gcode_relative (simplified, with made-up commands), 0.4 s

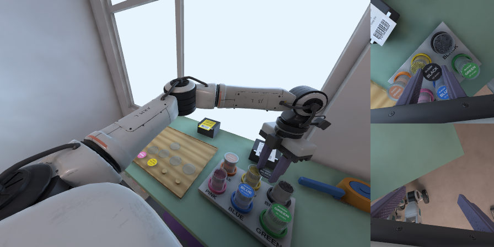R 330 -400 273, 0 -1 -100, -42 -91 1, 128. L 529 79 138, -2 0 -100, -53 -85 1, 46. Base. Camera 131 66 503, 58 63 -52, 73 -68 0

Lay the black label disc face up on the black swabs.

T2 G91 G1 X25.0 Y-56.4 Z-3.9 A0.2 B-0.2 C-0.4 S42.0
